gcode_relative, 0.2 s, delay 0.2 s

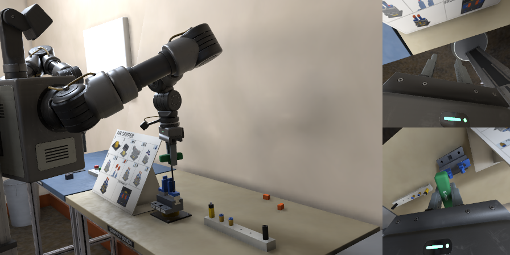R 449 -220 203, 0 0 -100, 48 88 0, 21. L 369 183 227, 0 0 -100, -71 -70 0, 44. Base. Camera -523 -1140 500, 76 64 -14, 64 -77 -7

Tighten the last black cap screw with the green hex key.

T1 G91 G1 X-1.5 Y-0.4 Z-0.1 A-0.1 B0.1 C-23.5 S0.0
